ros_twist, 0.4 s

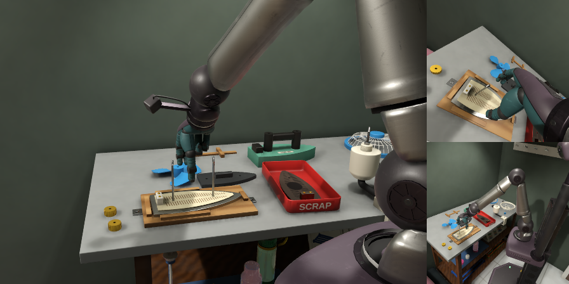R 542 63 103, 2 3 -100, 95 -30 1, 77, tips 15 1 124, 24 93 125, 7 94 125, -10 40 66, -21 39 60. Base. Camera -133 435 426, 79 -52 -32, -54 -84 1

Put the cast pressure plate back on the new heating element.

twist: {linear: {x: 0.045, y: -0.090, z: 0.083}, angular: {x: -0.05, y: -0.29, z: -0.02}}
gripper: {position: 0.041}
thumb: {thumb_x: 0.000, thumb_y: 0.029, thumb_z: 0.000}
index: {index_x: 0.000, index_y: -0.035, index_z: 0.000}
middle: {middle_x: 0.000, middle_y: -0.033, middle_z: -0.001}
ring: {ring_x: 0.000, ring_y: 0.000, ring_z: 0.000}
little: {little_x: 0.000, little_y: 0.000, little_z: 0.000}
cmd_vel: {linear: {x: 0.000, y: 0.000}, angular: {z: 0.000}}
